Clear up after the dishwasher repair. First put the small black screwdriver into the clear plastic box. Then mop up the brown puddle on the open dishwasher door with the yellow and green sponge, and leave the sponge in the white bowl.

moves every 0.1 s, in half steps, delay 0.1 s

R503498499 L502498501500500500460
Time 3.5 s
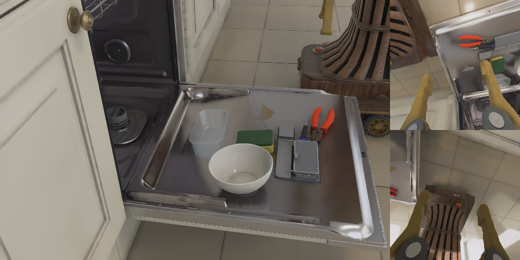C535 R552589616500600500520500598100e589504676 L582605521500600500480500402100e579474522

R503498499 L500504496500496500460
L498512492500488500460
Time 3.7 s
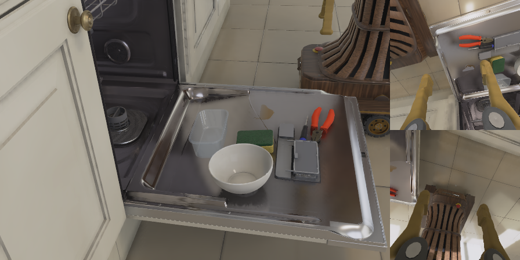C535 R552589616500600500520500598100e589504676 L582605521500600500480500402096e579474523

L494524485500476500460
L490532481500468500473
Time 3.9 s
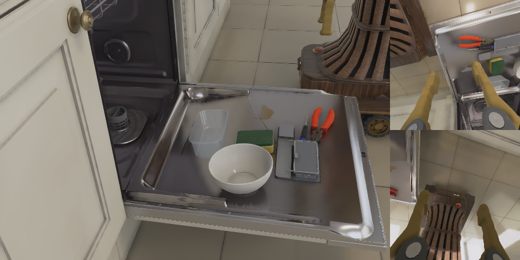C535 R552589616500600500520500598100e589503676 L581606520500600500484500401059e579475522

L489538478500462500500
L489540475500460500500
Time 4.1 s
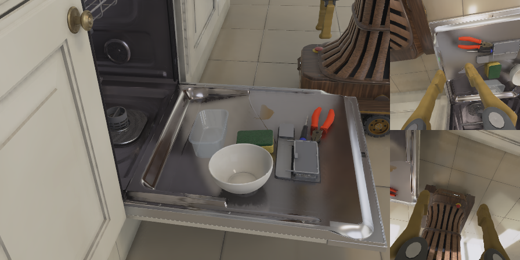C535 R552589616500600500520500598100e589504676 L580610519500600500495500400042e577478520

L489540475499458502500
L487540474499458502500
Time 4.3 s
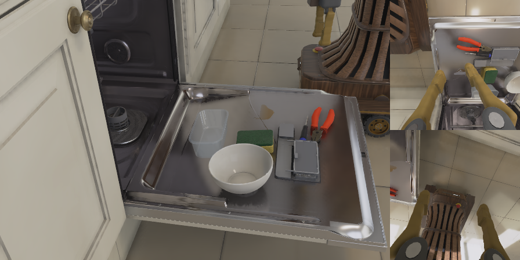C535 R552589616500600500520500598100e589504676 L579613517501600500508500400042e576482517

L487540474500458500500
L487540474500458500500
